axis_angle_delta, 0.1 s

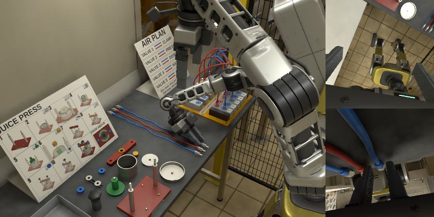R 397 -174 22, -77 19 -61, -24 -97 0, 22. L 361 182 564, 0 0 -100, 0 -100 0, 110. Base. Camera 183 828 952, 28 -75 -60, -93 -36 0

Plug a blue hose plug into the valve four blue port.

right position: -0.1 0.1 -0.6
base: 0.0 0.0 0.0
